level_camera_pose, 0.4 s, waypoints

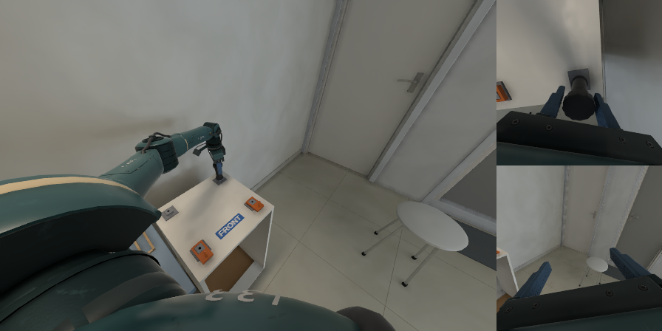R 474 267 -137, 33 12 94, 89 -38 -26, 110. L -150 530 631, 2 100 0, -43 1 90, 53. Base. Head 33 39. Camera 1333, 0 63 78, 100 0 0
R619567216533512594589462474110 L462632408502600500457501590053 B500500500 E500500

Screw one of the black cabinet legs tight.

L463632408502600500457501590035
